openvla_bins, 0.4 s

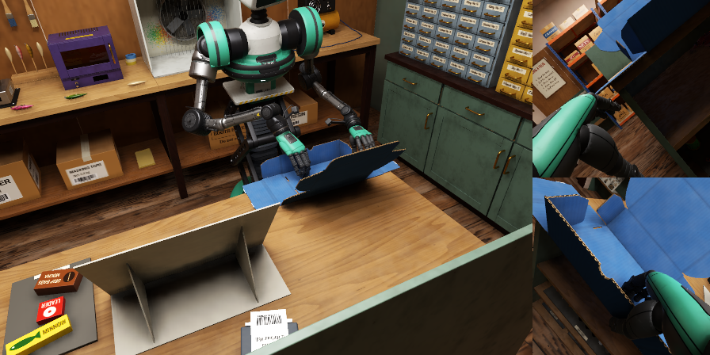R 113 -37 1363, 8 82 56, 66 37 -65, 43, tips 16 33 126, 21 91 127, 4 90 125, -13 93 122, -28 94 107. L 387 -85 1554, 15 99 1, -9 0 100, 96, tips 15 12 123, 21 -105 125, 4 -107 126, -12 -106 121, -28 -104 102. Base. Camera 1584, -6 -81 -58

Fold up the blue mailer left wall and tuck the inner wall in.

131 131 125 128 128 128 49 128 124 125 129 122 126 128 117 127 128 119 128 128 121 130 128 128 128 128 128 128 255 128 128 128 128 128 128 128 128 128 128 128 128 128 128 128 128 128 128
